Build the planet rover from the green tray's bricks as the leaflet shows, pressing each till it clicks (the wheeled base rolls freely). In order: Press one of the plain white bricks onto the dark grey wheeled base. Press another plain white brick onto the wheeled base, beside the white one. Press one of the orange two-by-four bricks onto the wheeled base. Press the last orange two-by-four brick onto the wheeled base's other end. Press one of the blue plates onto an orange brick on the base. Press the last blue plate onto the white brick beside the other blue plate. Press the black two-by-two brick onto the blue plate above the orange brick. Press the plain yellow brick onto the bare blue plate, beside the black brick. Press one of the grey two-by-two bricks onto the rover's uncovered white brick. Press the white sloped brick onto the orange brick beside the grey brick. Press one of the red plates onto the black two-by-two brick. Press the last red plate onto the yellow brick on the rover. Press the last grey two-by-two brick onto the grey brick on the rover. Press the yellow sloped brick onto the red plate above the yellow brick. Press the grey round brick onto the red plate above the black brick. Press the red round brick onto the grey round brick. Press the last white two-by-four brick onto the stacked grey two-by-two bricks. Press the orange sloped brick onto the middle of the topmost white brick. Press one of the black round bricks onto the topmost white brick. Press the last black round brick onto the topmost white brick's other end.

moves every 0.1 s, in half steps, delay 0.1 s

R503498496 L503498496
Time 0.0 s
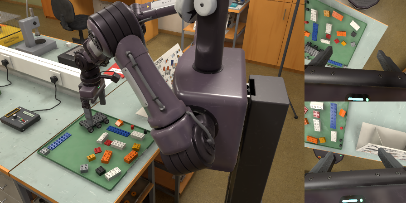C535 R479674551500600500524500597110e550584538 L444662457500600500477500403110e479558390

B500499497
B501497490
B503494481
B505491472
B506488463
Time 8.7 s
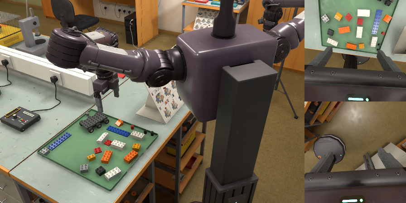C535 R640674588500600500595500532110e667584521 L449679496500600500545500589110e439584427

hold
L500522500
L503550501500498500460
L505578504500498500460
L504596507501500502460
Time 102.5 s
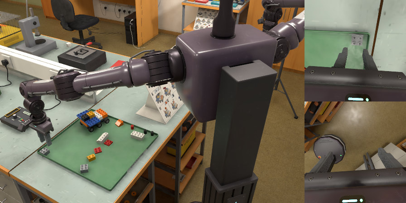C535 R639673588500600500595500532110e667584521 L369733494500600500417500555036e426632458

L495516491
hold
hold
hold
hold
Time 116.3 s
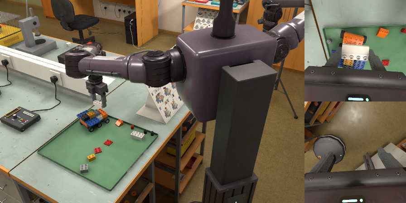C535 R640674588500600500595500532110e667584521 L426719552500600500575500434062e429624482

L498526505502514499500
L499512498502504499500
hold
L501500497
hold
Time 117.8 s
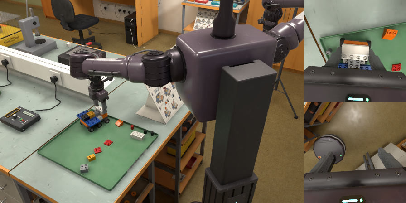C535 R640674588500600500595500532110e667584521 L426729554500600500569500427062e431628486

L501504497
L501506497
L501510497
L500518496
L498526492
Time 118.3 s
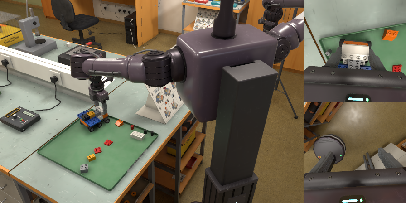C535 R640674588500600500595500532110e667584521 L426730554500600501569501427062e431629487

L495526491
hold
hold
L497510495
L498500496500500500510
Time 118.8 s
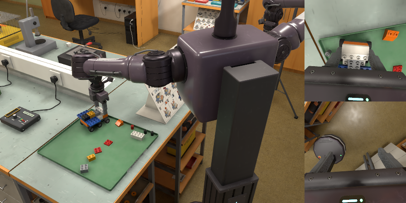C535 R640674588500600500595500532110e667584521 L426731554500600501569501427062e432630487

L498498496500500500509
hold
hold
hold
hold
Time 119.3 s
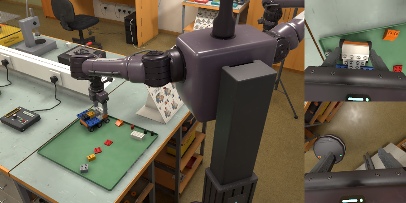C535 R640674588500600500595500532110e667584521 L426731554500600501569500427071e431629487

hold
hold
L501474497
L502450495
L505432484500498500500
L509432466500496500466
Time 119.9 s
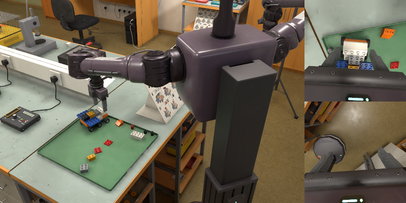C535 R640674588500600500595500532110e667584521 L426724553500600501569501427071e430627485

L517464437500490500500
L523504411500486500500
L528530398499484498500e484498422
L526536398499484498500
L526538403500484500500
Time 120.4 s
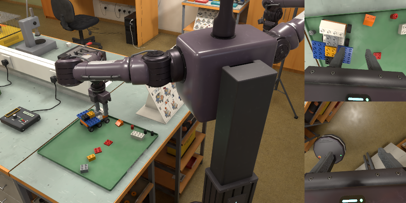C535 R640674588500600500595500532110e667584521 L432721533500600501577501436043e425623466

L527542405500484500500
L527546409499486498500
L524548420499488498500
L514544445500492500500
L507536469500496500500
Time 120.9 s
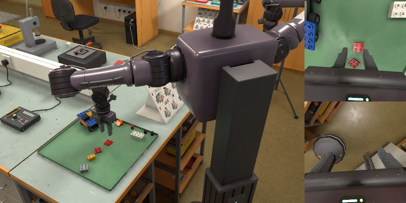C535 R640674588500600500595500532110e667584521 L439733509500600500584500446037e425624448

L503522489
hold
hold
hold
L503510496
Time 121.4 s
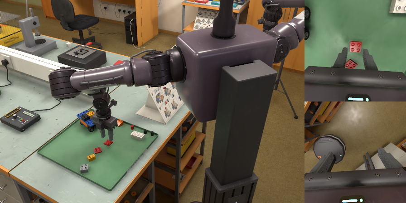C535 R640674588500600500595500532110e667584521 L439737507500600500585500447037e425624448

L504524498
L502526499
L499520498
L499512498
L499504498
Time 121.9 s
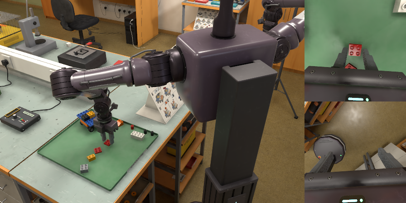C535 R640674588500600500595500532110e667584521 L439743507500600500585500447037e425626450

hold
L502500499500500500463
hold
hold
hold
hold
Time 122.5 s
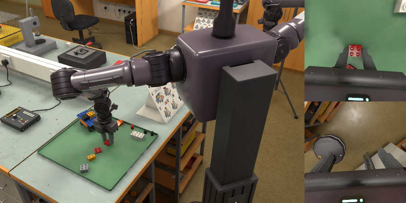C535 R640674588500600500595500532110e667584521 L439743507500600500585500447026e425627451

hold
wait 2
L497478499
L493454504
L475442525500506500500
L455442544500512500500
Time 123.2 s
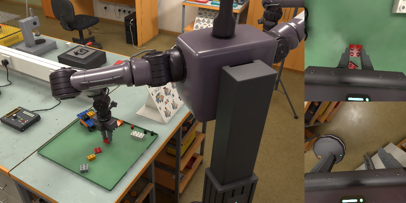C535 R640674588500600500595500532110e667584521 L439738508500600500585500447024e425625448

L441444556500514500500
L435448561500516500500
L434452564500516500500e497492551
L434456564500516500500
L434460564499516503500
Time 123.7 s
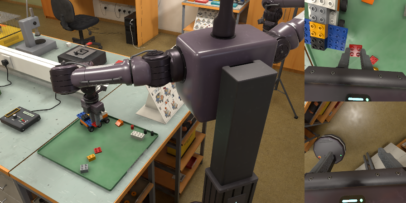C535 R640674588500600500595500532110e667584521 L423724523500600500577500436024e424623456

L438470559499516503500
L453492545501512502500
L471512526500506500500
L487514509
L498508501
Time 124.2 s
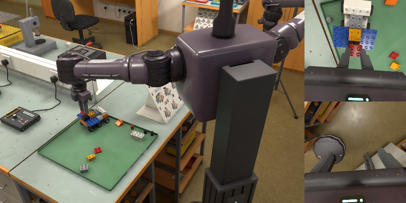C535 R640674588500600500595500532110e667584521 L408719537500600500569500427024e426623470

hold
L501500497
hold
hold
L502504499500502500500
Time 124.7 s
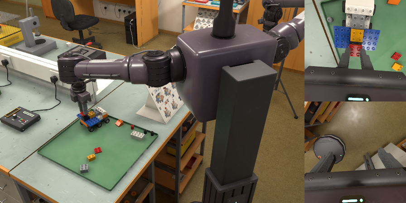C535 R640674588500600500595500532110e667584521 L408720537500600500569500427024e426624471

L504510498
L504510498
L502506499
L501504497
L501504497
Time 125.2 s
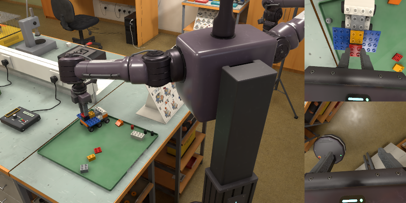C535 R640674588500600500595500532110e667584521 L408723538500600500568500427024e426624472

L501508497
L501512497
L500520496
L498526492500500500500
L498522492
